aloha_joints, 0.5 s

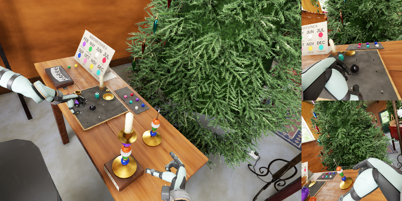R joints 4 40 -9 111 98 -49 43, 432 -174 184, 0 93 -37, 100 0 0, 61, tips 13 -11 103, 13 89 104, 5 36 63. L joints -2 67 -39 120 7 -44 132, 372 300 42, 31 -49 -81, -85 -52 -1, 18, tips 14 -18 91, 14 -60 92, 5 -37 62. Torso joints 360. Base. Camera 172 -323 662, 56 52 -64, 76 -63 15
[-0.039, 1.177, -0.673, 2.087, 0.126, -0.773, 2.305, 0.22, 0.014, -0.018, 0.091, 0.014, -0.060, 0.092, 0.005, -0.037, 0.062, 0.076, 0.690, -0.155, 1.933, 1.707, -0.848, 0.757, 0.75, 0.013, -0.011, 0.103, 0.013, 0.089, 0.104, 0.005, 0.036, 0.063, 0.360, 0.000, 0.000, 0.000]

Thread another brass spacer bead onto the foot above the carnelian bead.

[0.000, 1.352, -0.769, 2.039, 0.147, -0.544, 2.127, 0.23, 0.014, -0.017, 0.091, 0.014, -0.061, 0.092, 0.005, -0.037, 0.062, 0.076, 0.690, -0.155, 1.933, 1.706, -0.848, 0.757, 0.75, 0.013, -0.010, 0.103, 0.014, 0.089, 0.104, 0.005, 0.036, 0.063, 0.360, 0.000, 0.000, 0.000]
